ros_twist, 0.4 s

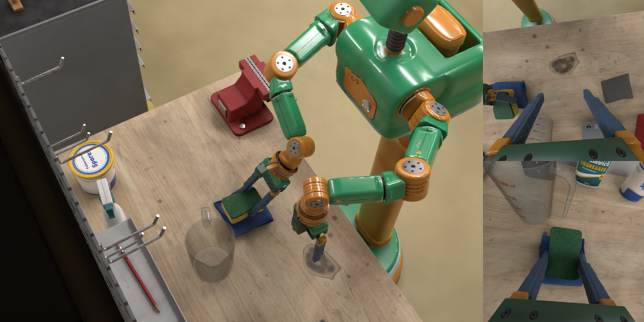R 471 38 60, 59 -9 -80, -4 -100 9, 53. L 429 243 155, 0 -1 -100, 2 100 -1, 80. Camera 900 786 1602, -26 -47 -84, -87 49 0

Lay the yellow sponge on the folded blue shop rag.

right_twist: {linear: {x: -0.002, y: -0.002, z: -0.011}, angular: {x: 0.00, y: 0.00, z: 0.00}}
right_gripper: {position: 0.051}
left_twist: {linear: {x: 0.000, y: -0.001, z: 0.000}, angular: {x: 0.00, y: 0.00, z: 0.00}}
left_gripper: {position: 0.080}
